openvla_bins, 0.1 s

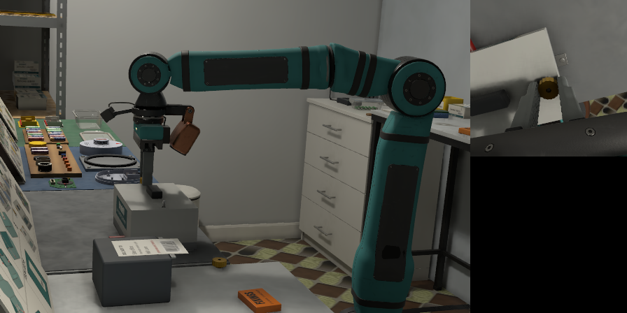R -189 46 1523, -6 98 20, -26 -21 94, 24. Base. Camera 465, 6 -98 -20

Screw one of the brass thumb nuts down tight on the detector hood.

128 128 128 130 88 120 79 128 128 128
